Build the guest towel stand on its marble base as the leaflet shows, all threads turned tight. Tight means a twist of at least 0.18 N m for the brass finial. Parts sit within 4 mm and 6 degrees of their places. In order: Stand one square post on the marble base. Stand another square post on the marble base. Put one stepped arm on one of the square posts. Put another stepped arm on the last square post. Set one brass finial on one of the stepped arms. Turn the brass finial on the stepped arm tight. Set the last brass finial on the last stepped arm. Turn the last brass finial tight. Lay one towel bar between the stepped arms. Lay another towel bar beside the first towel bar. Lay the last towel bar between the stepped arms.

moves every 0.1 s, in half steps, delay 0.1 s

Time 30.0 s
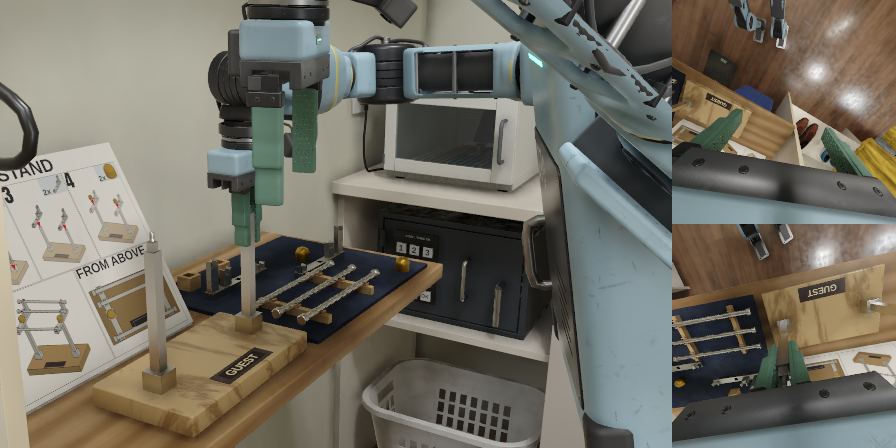C517 R468576488500600500455500411014e517525549 L488537397500600500483500401110e505483322

hold
hold
hold
hold
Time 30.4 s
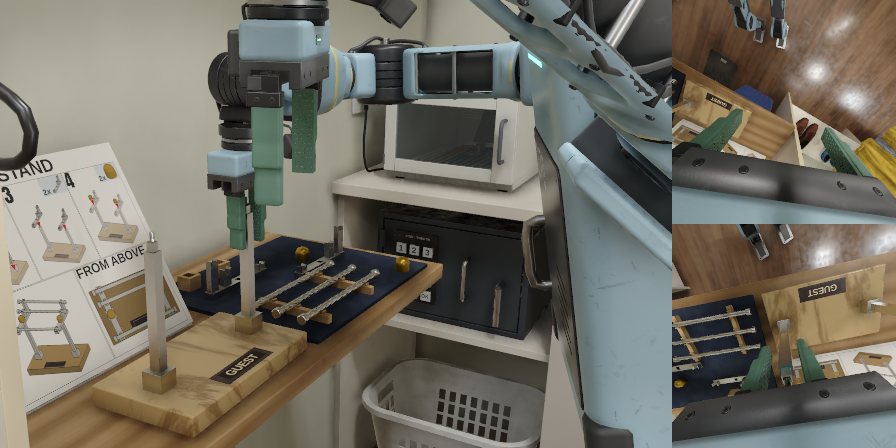C517 R468577488500600500455500411036e517526549 L488537397500600500483500401110e505483322

hold
hold
hold
hold
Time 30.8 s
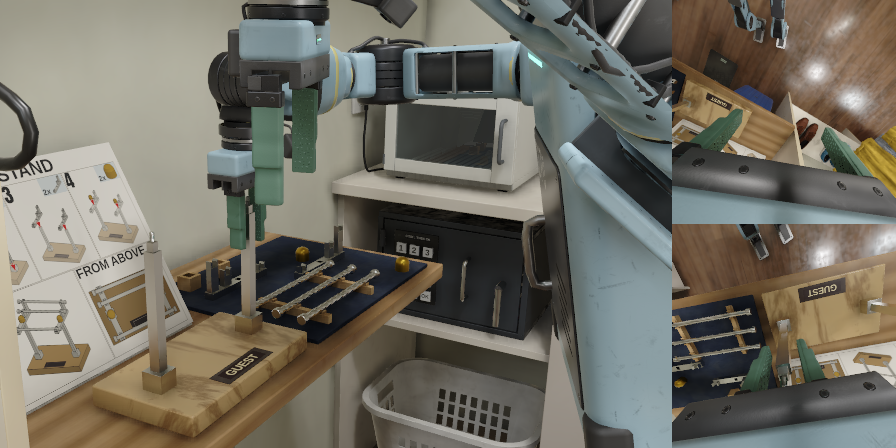C517 R468577488500600500455500411036e517526549 L488537397500600500483500401110e505483322

hold
hold
hold
hold
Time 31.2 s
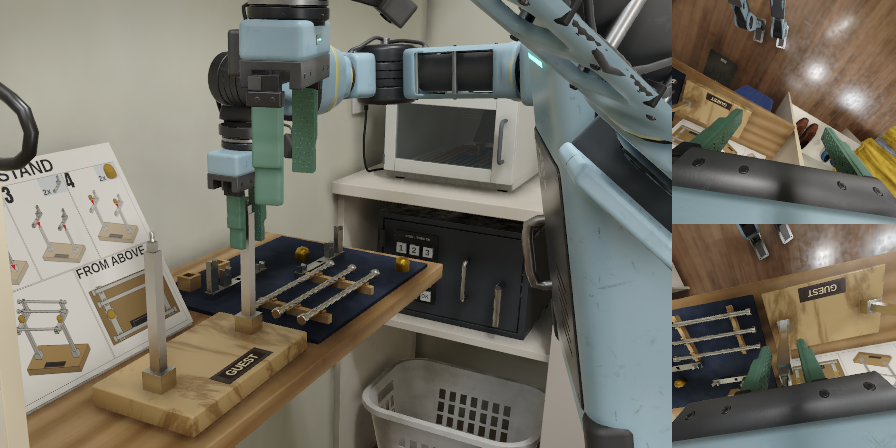C517 R468577488500600500455500411036e517526549 L488537397500600500483500401110e505483322

hold
hold
hold
hold
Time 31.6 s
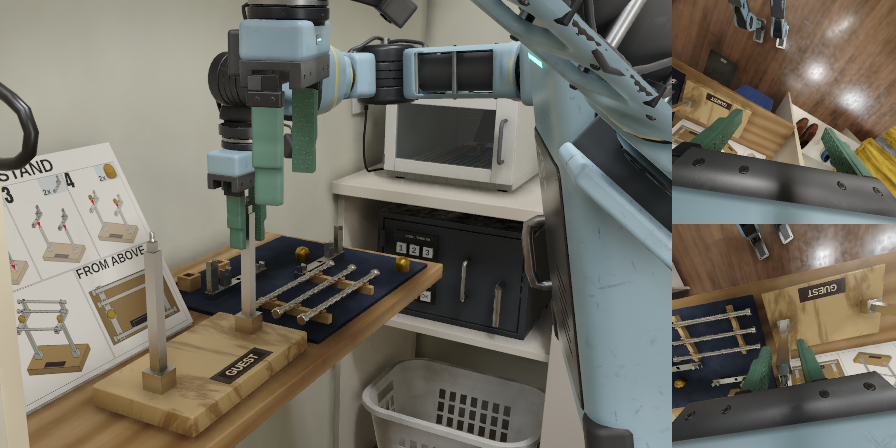C517 R468577488500600500455500411036e517526549 L488537397500600500483500401110e505483322

R500492500
R500480500
R500460500
R500444500
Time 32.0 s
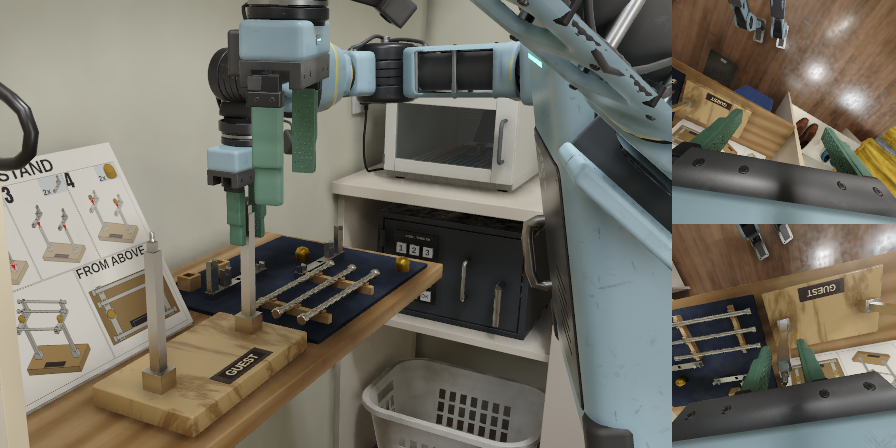C517 R468575488500600500455500411036e517525549 L488537397500600500483500401110e505483322

R500430500500496500500e497460497
R498424504502488499500
R494434521500470500500
R490458542500452500509
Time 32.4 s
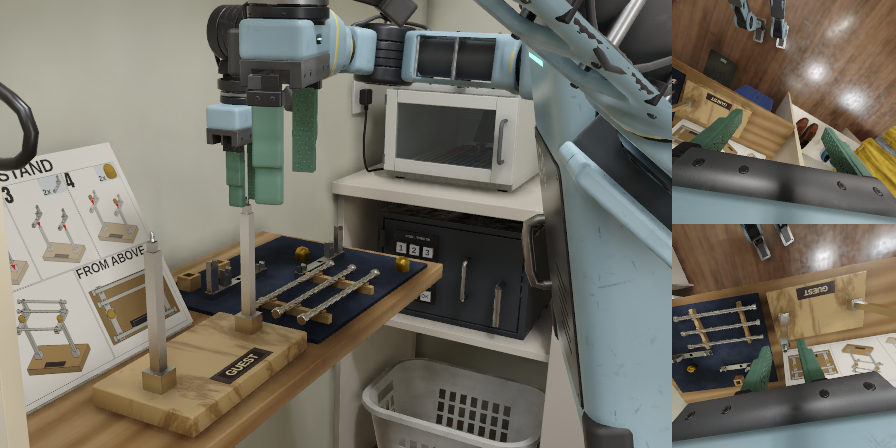C517 R468560489500600500459500409036e517517548 L488537397500600500483500401110e505483322

R483496571500444500500
R478528590500444500500
R478546599500444500500
R476546597501444502500
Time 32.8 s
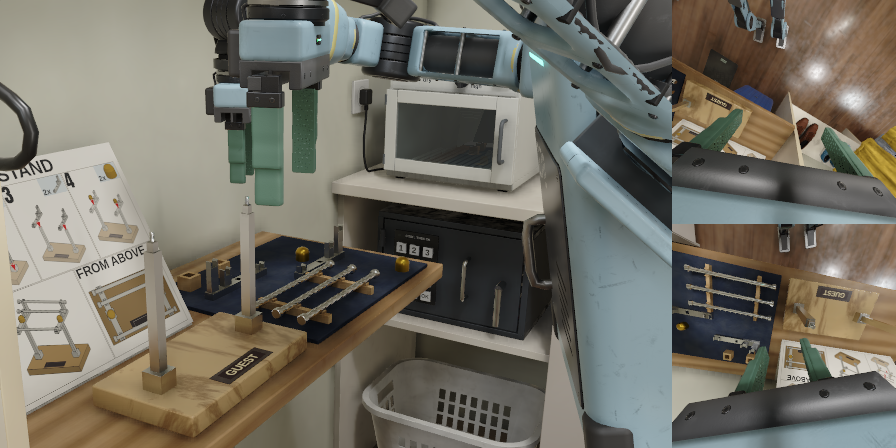C517 R465558503500600500496500400045e522517554 L488537397500600500483500401110e505483322

R478544596501444502500e529512528
R478544596501444502500e526510525
R478544596500444500500e521514519
R478550593500444500500e516516513
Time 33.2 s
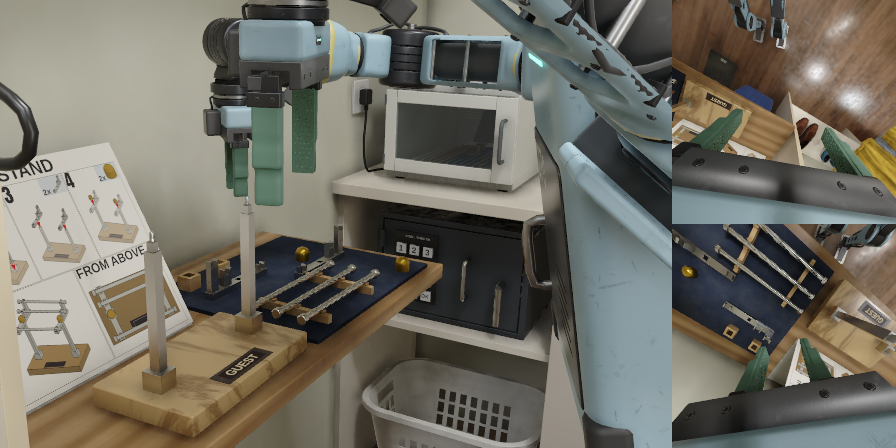C517 R460568524500600500537500407045e528521560 L488537397500600500483500401110e505483322

R481562575501444502500
R489572553501444502500
R494578531500448500500
R497576515501456502500
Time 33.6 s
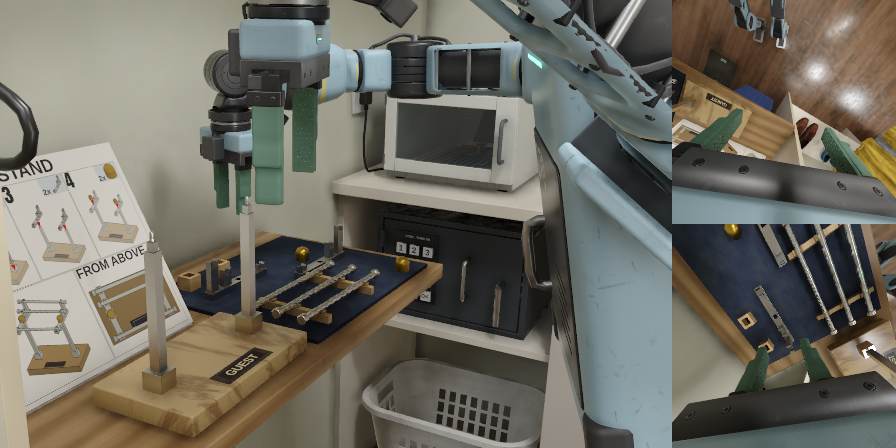C517 R456581540500600500572500431045e530525562 L488537397500600500483500401110e505483322

R498564504501468502500
R500548500500482500500
R500528500500492500500
R500514500
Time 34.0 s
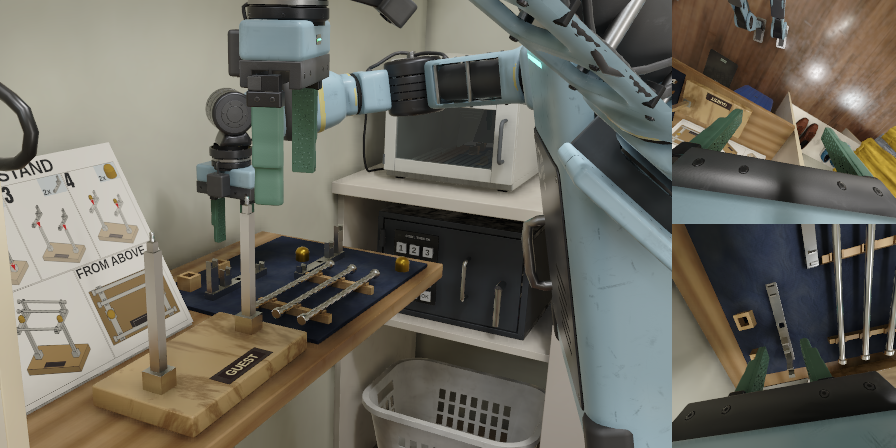C517 R455595542500600500587500450045e530532561 L488537397500600500483500401110e505483322

hold
hold
R499500498
hold
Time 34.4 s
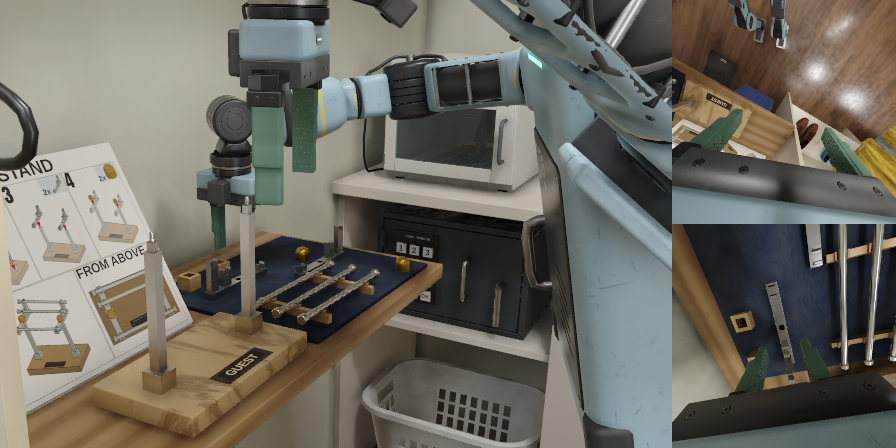C517 R455597542500600500587500451045e530532561 L488537397500600500483500401110e505483322

hold
hold
R500510500
R500522500
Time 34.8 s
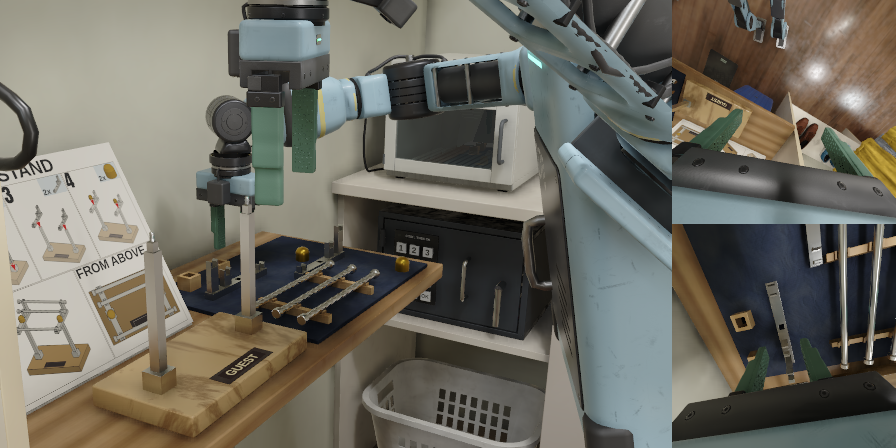C517 R455597542500600500587500451045e530532560 L488537397500600500483500401110e505483322

R497544500500502500500
R497558500e493520488
R500560500e494520487
R500548500e495518488
